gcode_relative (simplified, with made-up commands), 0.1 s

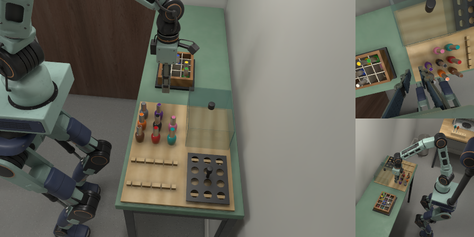R 455 81 127, 1 1 -100, 0 -100 -1, 27. Camera 482 -634 779, 2 65 -76, 100 5 7

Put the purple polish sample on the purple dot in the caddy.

G91 G1 X-5.7 Y-15.1 Z-2.9
